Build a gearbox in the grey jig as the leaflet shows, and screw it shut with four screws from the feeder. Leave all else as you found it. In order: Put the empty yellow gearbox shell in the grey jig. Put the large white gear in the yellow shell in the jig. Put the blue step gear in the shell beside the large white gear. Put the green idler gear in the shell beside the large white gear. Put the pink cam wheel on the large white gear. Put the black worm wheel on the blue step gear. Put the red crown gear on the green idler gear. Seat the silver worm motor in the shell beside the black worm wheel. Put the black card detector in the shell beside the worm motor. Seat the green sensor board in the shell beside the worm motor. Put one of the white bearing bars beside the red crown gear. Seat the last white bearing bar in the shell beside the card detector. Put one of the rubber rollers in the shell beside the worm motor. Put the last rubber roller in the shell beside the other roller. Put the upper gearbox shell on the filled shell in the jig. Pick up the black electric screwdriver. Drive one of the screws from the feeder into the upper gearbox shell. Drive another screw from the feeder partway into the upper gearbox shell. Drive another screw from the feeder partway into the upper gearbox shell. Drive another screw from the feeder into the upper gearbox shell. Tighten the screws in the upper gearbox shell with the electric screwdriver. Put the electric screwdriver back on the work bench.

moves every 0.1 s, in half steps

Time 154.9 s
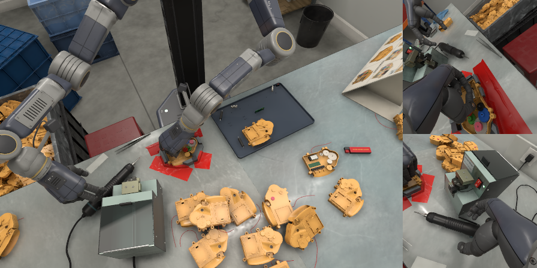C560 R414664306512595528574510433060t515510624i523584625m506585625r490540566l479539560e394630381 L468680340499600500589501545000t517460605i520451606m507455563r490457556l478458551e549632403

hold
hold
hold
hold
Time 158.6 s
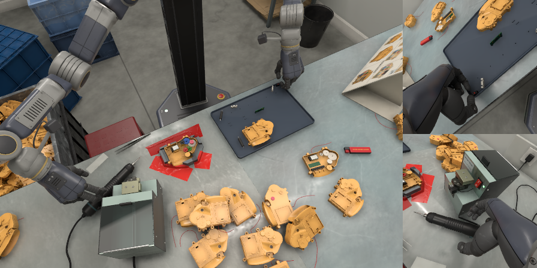C560 R414665306512595528574510433060t515510624i523584625m506585625r490540566l479539560e394629381 L564679411493598521469478592004t517467606i518440608m506457574r490460566l479461560e585644496

L497516497
L498518499498498499500
L499514502
L500512502
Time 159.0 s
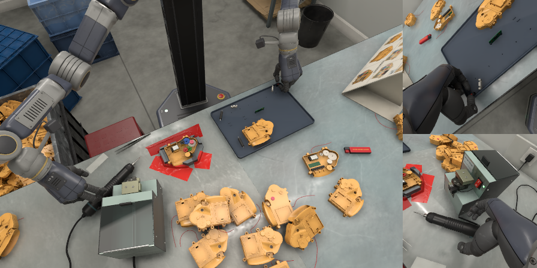C560 R414665306512595528574510433060t515510624i523584625m506585625r490540566l479539560e394629381 L564682410494598520467479592004t517467606i518440608m506457574r490460566l479461560e584645497

L500510502
L500506502
hold
hold
Lt500495500i500505500
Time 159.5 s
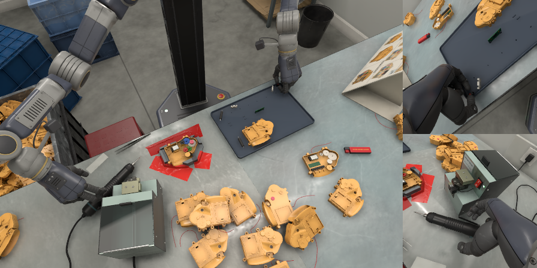C560 R414665306512595528574510433060t515510624i523584625m506585625r490540566l479539560e394629381 L564684410494598520467479592004t517467606i518440608m506457574r490460566l479461560e583645497

hold
hold
Li501505500
Lt500504500i501505500
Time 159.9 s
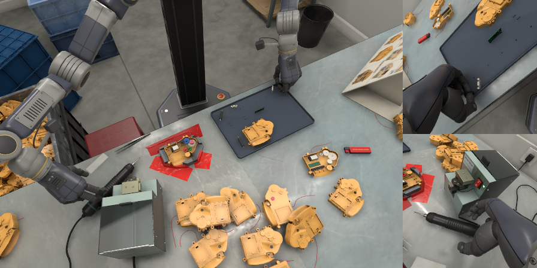C560 R414665306512595528574510433060t515510624i523584625m506585625r490540566l479539560e394629381 L564684410494598520467479592000t517462606i519444608m506457574r490460566l479461560e583645497

Lt500503500i500501500
Lt500500499i500501498m500499499r500500499l500500499
Lt500496499i500502498m500500497r500500497l500500497
Ll501500497
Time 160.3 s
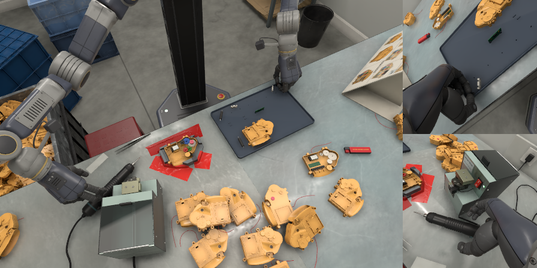C560 R414665306512595528574510433060t515510624i523584625m506585625r490540566l479539560e394629381 L564684410494598520467479592000t517464606i519447607m506456573r490460565l479461559e583645497

Lm500500497r500500497
Lm500500497r500500497l501499498
Lm500500497l500500498
Lm500500497r500499498l500500498
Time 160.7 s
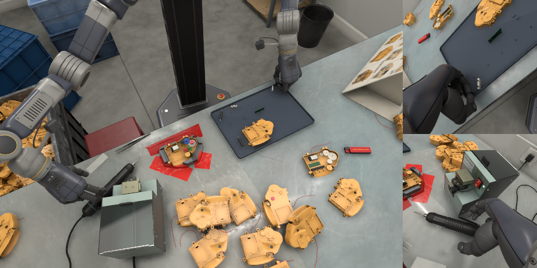C560 R414665306512595528574510433060t515510624i523584625m506585625r490540566l479539560e394629381 L564684410494598520467479592000t517464606i519447607m506457569r490460561l479460556e583645497

L500498502r500499498l500499498
L500494502
L500488500
L499484496
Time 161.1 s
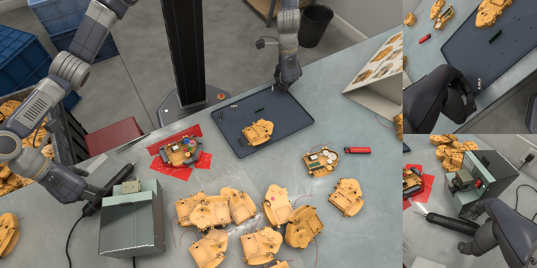C560 R414665306512595528574510433060t515510624i523584625m506585625r490540566l479539560e394629381 L564682410494598520467479592000t517464606i519447607m506456567r490459560l479459554e584645497

L498486486
L497492472
L495498462
L494500458
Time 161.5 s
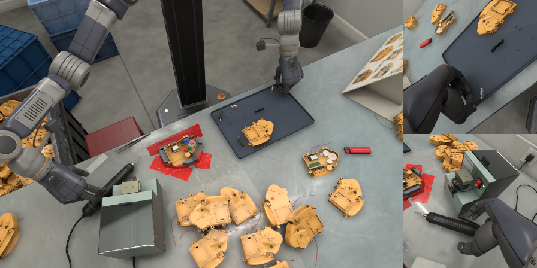C560 R414665306512595528574510433060t515510624i523584625m506585625r490540566l479539560e394629381 L563680404494598520467479592000t517464606i519447607m506456567r490459560l479459554e586647488

L496500460
L496500460
L496504468
L498510482
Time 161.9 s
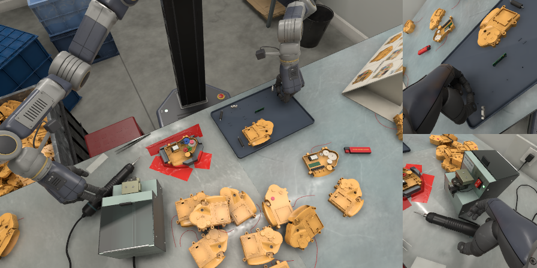C560 R414665306512595528574510433060t515510624i523584625m506585625r490540566l479539560e394630381 L562681395494598520467479592000t517464606i519447607m506456567r490459560l479459554e588648478

L500512494e503498495
L500512500
L501508504
hold
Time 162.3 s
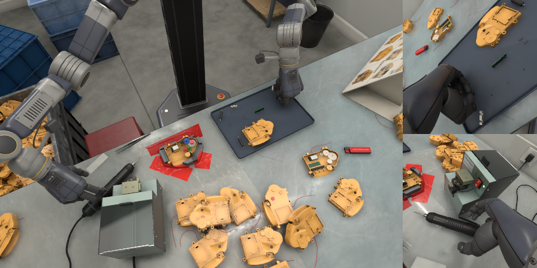C560 R414665306512595528574510433060t515510624i523584625m506585625r490540566l479539560e394630381 L562684394494598520467479592000t517464606i519447607m506456567r490459560l479459554e588648478

hold
Lm500500499r500499499
Lt500499500i500501500r500499500
Lt500501500i500499500m500500501r500501500
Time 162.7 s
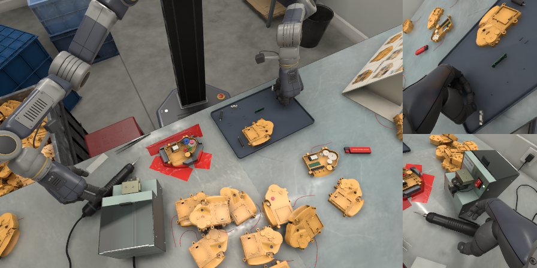C560 R414665306512595528574510433060t515510624i523584625m506585625r490540566l479539560e394630381 L562684394494598520467479592000t517464606i519447608m506456567r490458559l479459554e588648478

Lt500502500i500498500m500500501r500501500
Lt500504500i500496500
Lt500506501i499492500m500500502r500500502l500500502
Lt500504500i499493500r500500504l500502503
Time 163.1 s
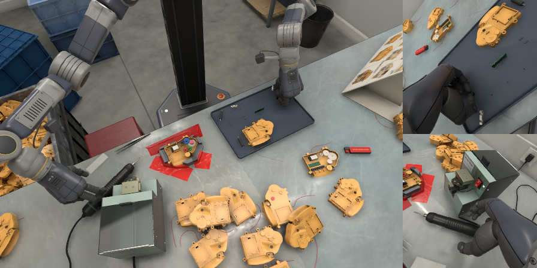C560 R414665306512595528574510433060t515510624i523584625m506585625r490540566l479539560e394630381 L562684394494598520467479592003t517467607i519443608m506457568r491459560l479459554e588648478

Li499495500m500500505
Lm500500505r500500504l500501504
Lm500501503l500500502
Lm500500502
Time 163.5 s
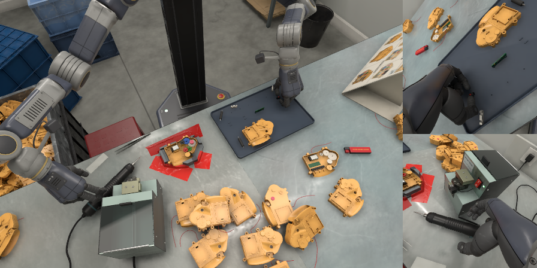C560 R414665306512595528574510433060t515510624i523584625m506585625r490540566l479539560e394630381 L562684394494598520467479592007t517469606i518438608m506457573r491460565l478461558e588648478

Lr499500501l500500501
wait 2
L500490500r500500501
L500482500500502500500
L500482502500508500500
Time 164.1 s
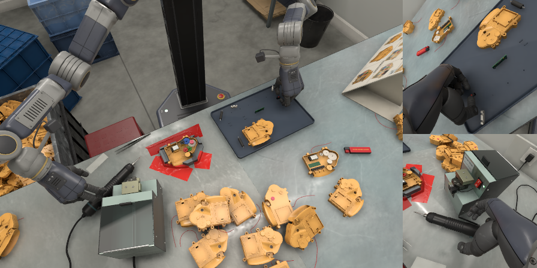C560 R414665306512595528574510433060t515510624i523584625m506585625r490540566l479539560e394630381 L562682394494598520468479592007t517469606i518438608m506457574r490460566l478461559e588648477

L501488504498514500500t500502500i499498500
L500494502498524500500
L499496502498532499500i500498500
L499496502496534499500
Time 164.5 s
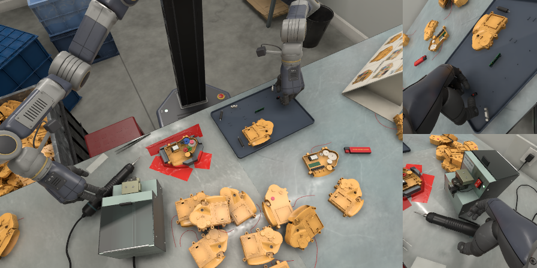C560 R414665306512595528574510433060t515510624i523584625m506585625r490540566l479539560e394630381 L562680394498598519484481597010t517471606i518436608m506457574r490460566l478461559e590645479

L499496502496536501500
L500496502498536500500
L500496502498536500500
L499496502496536501500e514478505
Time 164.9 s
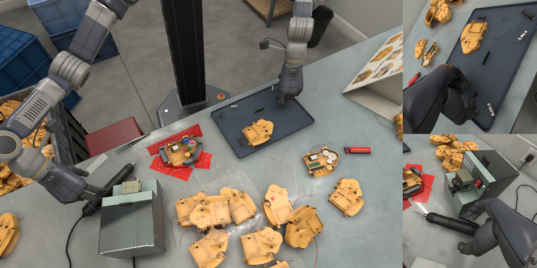C560 R414665306512595528574510433060t515510624i523584625m506585625r490540566l479539560e394630381 L562679394503598517512482598010t517471606i518435608m506457574r490460566l478461559e592642481

L499496502496536501500
L500496502497536503500
L500496502497536503500
L500496502496536501500
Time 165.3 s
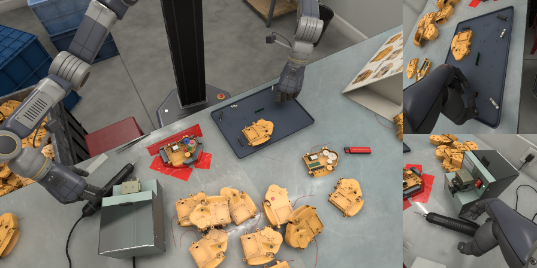C560 R414665306512595528574510433060t515510624i523584625m506585625r490540566l479539560e394630381 L562678394506599513539485591010t517471606i518435608m506457574r490460566l478461559e595638482

L499496502498536500500
L499496502499536502500
L500496502497536503500
L500496502497536503500
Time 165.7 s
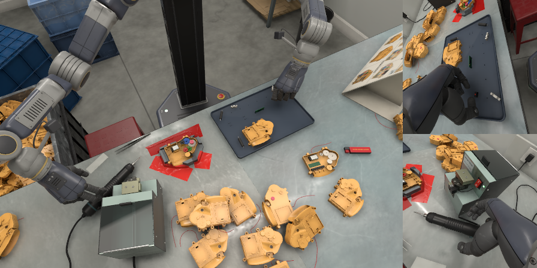C560 R414665306512595528574510433060t515510624i523584625m506585625r490540566l479539560e394630381 L562678394508599509563488577010t517471606i518435608m506457574r490460566l478461559e597635481

L499496502499536502500
L499496502499536502500
L500496502499536502500
L500496502499534502500e511486479
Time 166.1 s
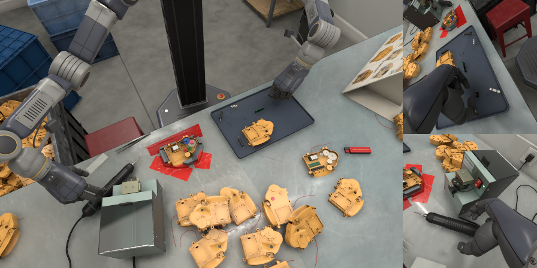C560 R414665306512595528574510433060t515510624i523584625m506585625r490540566l479539560e394630381 L562677394509599506582490556010t517471606i518435608m506457574r490460566l478461559e598634477

L500496502499532502500
L501496504499524502500
L500496502498514500500
L500498502500506500500
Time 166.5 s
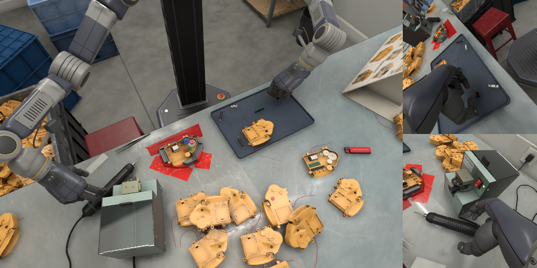C560 R414665306512595528574510433060t515510624i523584625m506585625r490540566l479539560e394630381 L562676394508600503591491540010t517471606i518435608m506457574r490460566l478461559e599632474

hold
hold
L499504502500504500500
L499508504500508500500
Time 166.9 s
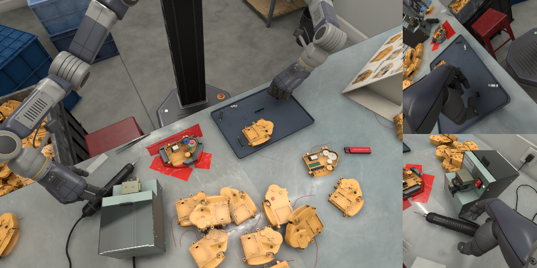C560 R414665306512595528574510433060t515510624i523584625m506585625r490540566l479539560e394630381 L562677394508600503592491538010t517471606i518435608m506457574r490460566l478461559e599632473

L499512504500510500500
L499518504500510500500
L501520504
L501520504
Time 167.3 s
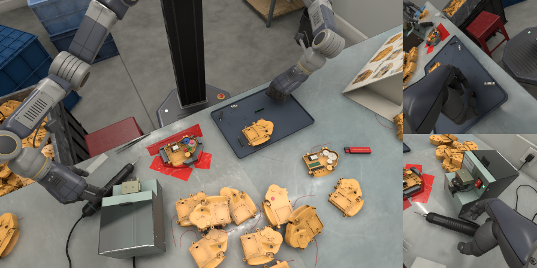C560 R414665306512595528574510433060t515510624i523584625m506585625r490540566l479539560e394630381 L562680394508600503594491533010t517471606i518435608m506457574r490460566l478461559e599633473

L500518502
L500512502
L500506502
hold
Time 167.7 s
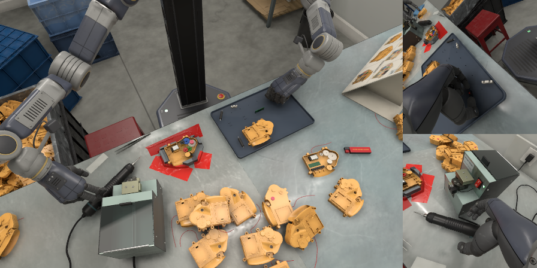C560 R414665306512595528574510433060t515510624i523584625m506585625r490540566l479539560e394630381 L562683394508600503594491533010t517471606i518435608m506457574r490460566l478461559e598635473

hold
Lt500496500i500504500
Lt500495500i500505500
hold
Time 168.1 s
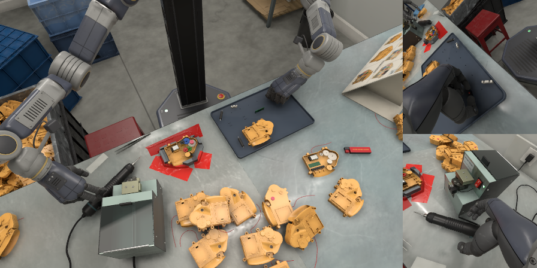C560 R414665306512595528574510433060t515510624i523584625m506585625r490540566l479539560e394630381 L562683394508600503594491533005t517467606i518439608m506457574r490460566l478461559e598635473

Li500505500
Li500505500
Lt500499500i500505500
Lt501500500i500501500
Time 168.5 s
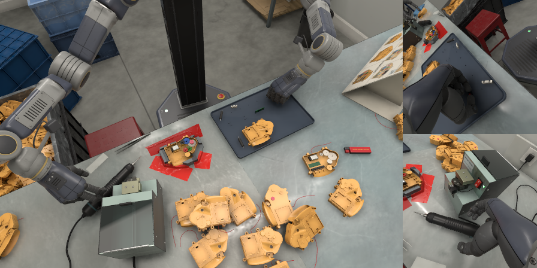C560 R414665306512595528574510433060t515510624i523584625m506585625r490540566l479539560e394630381 L562683394508600503594491533002t517467607i518443609m507457574r490460566l478461559e598635473

Lt501499498i501502498r500500499
Lt501496497i501504497m500500497r500500497l501500497
hold
Lt500495498i501505498m500500497r500500497
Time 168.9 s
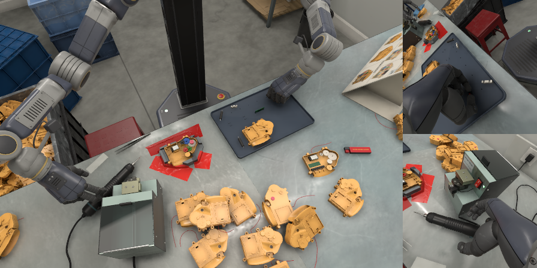C560 R414665306512595528574510433060t515510624i523584625m506585625r490540566l479539560e394630381 L562683394508600503594491533002t518466606i519443608m507457571r490460564l479461557e598635473

Lm500500497r500500497l501499498
Lm500500497l501499498
Lm500500497r500500497l501499498
Lm500500497r500500497l500500498
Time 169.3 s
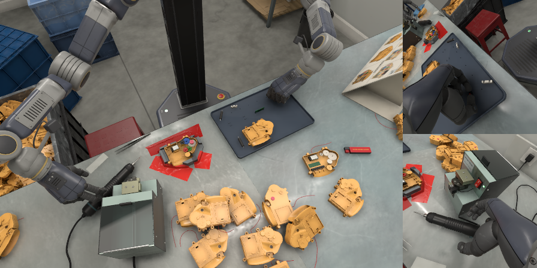C560 R414665306512595528574510433060t515510624i523584625m506585625r490540566l479539560e394630381 L562683394508600503594491533002t518466606i519443608m507457568r490460560l479460554e598635473

L499498502
L499492502m500500497r500499497l500500498
L500484500
L498472499e509484494
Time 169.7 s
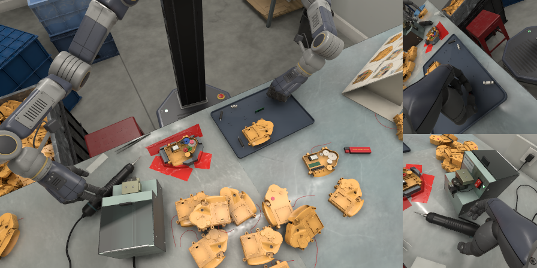C560 R414665306512595528574510433060t515510624i523584625m506585625r490540566l479539560e394630381 L562681394508600503594491533002t518466606i519443608m507457565r490459557l479460552e598634473

L491462498500496500500m500499498r500499499l500499499e512478489
L474462488502486501500
L457470476502478501500
L442484467502470501500m500499499r499499499l500499499
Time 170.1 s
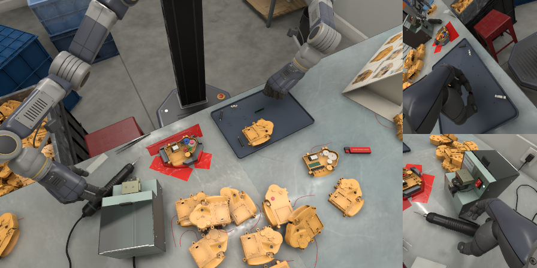C560 R414665306512595528574510433060t515510624i523584625m506585625r490540566l479539560e394630381 L555674390507600505589491544002t518466606i519443608m507456563r490458557l478459551e600631469

L435496463502466501500
L433500463502464501500
L433500463505464503500e493504448
L433500463503464503500e490502445
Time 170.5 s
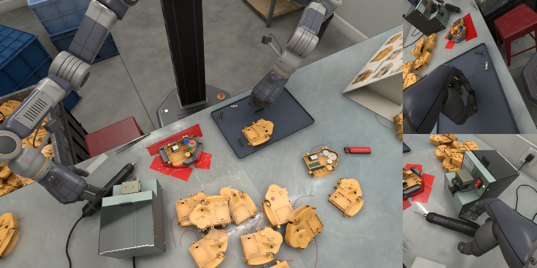C560 R414665306512595528574510433060t515510624i523584625m506585625r490540566l479539560e394630381 L539674381504599510574491566003t518466606i519443608m507455563r490458556l478458551e599633458

L433502463502464501500
L433502465503464503500
L435500463501464504500
L435500463501462504500
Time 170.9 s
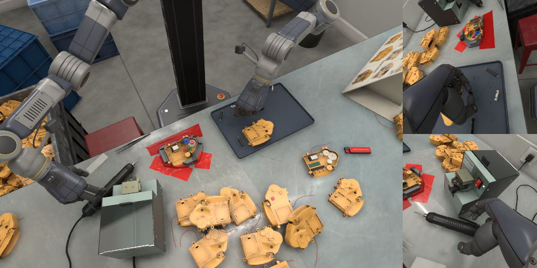C560 R414665306512595528574510433060t515510624i523584625m506585625r490540566l479539560e394630381 L524674373498599512554490584003t518466606i519443608m507455563r490458556l478458551e594635445

L435500465501462504500
L433500465501464504500e461506436
L433500465501464504500e457504435
L435500463501464504500e449506437
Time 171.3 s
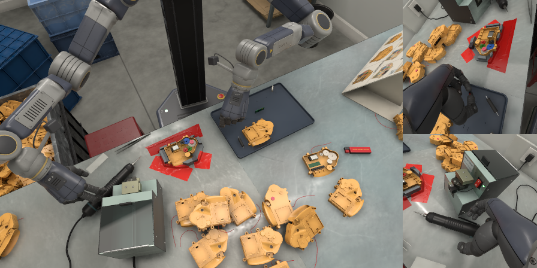C560 R414665306512595528574510433060t515510624i523584625m506585625r490540566l479539560e394630381 L509674364492599513529490595003t518466606i519443608m507455563r490458556l478458551e585637431

L435502465501464506500e444508442
L435500465500464506500e440504443
L435500465499464504500
L435500465499464504500
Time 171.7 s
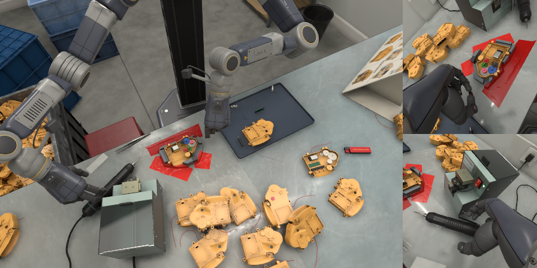C560 R414665306512595528574510433060t515510624i523584625m506585625r490540566l479539560e394630381 L494675356485598510502490599003t518466606i519443608m507455563r490458556l478458551e571638418

L435500465499464504500
L436500467499464504500
L436500467499464504500e423484458
L433500465497464505500e420480460
